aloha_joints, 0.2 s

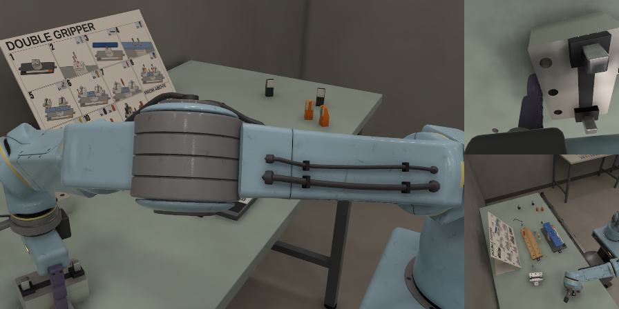R joints -53 75 -63 79 45 80 77, 628 234 27, 0 0 -100, -88 48 0, 72. Torso joints 575. Base. Camera 94 651 549, 41 -79 -45, -88 -47 2
[-0.922, 1.301, -1.101, 1.379, 0.793, 1.400, 1.351, 1.00, 0.575, 0.000, 0.000, 0.000]

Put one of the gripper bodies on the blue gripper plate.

[-0.923, 1.300, -1.101, 1.384, 0.794, 1.399, 1.349, 0.44, 0.575, 0.000, 0.000, 0.000]
